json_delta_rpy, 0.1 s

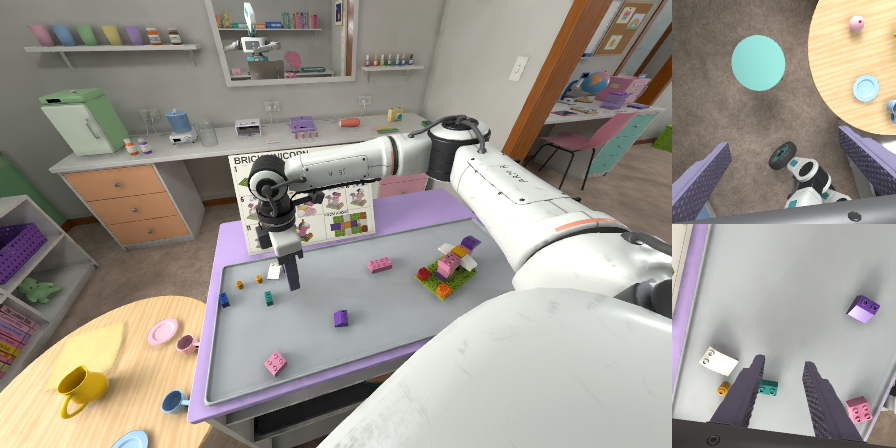R 469 -168 94, -1 0 -100, -98 22 1, 46. L 256 500 181, 0 0 -100, 84 -55 0, 128. Base. Head -37 40. Camera 138 -51 537, 61 -46 -65, -60 -80 0

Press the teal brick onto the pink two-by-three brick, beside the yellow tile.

{"right": {"position": {"x": 7.3, "y": 15.6, "z": -7.2}, "rotation": {"roll": 0.0, "pitch": -0.2, "yaw": -0.4}}}
